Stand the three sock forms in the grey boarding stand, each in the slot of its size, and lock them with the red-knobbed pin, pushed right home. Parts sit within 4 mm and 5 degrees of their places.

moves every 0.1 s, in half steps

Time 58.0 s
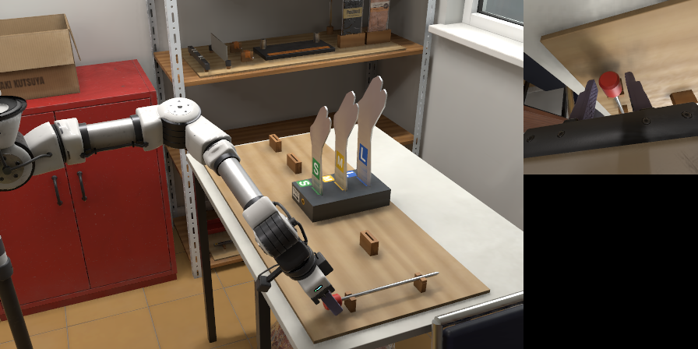C528 R533699483550585517466501594042e452622543

R508514502
R502504500
R500500500
R500500500500500500460
R500500500500500500460
R500500500500500500460
hold
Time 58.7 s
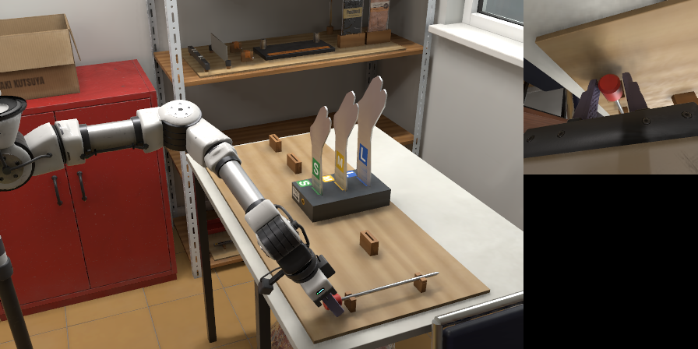C528 R534700483550585517466501594028e453623542

R500500500500500500472
hold
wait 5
R498482500
R492464502
R463462514
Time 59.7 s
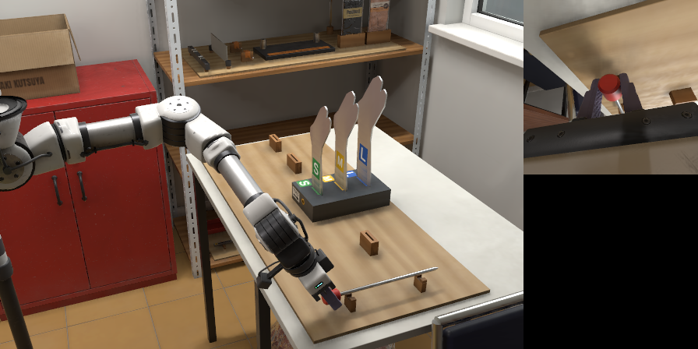C528 R532695483550585517466501594027e452621543

R431472526
R408486539e460478568
R399494547e452482574
R399498555e446486575
R401500561
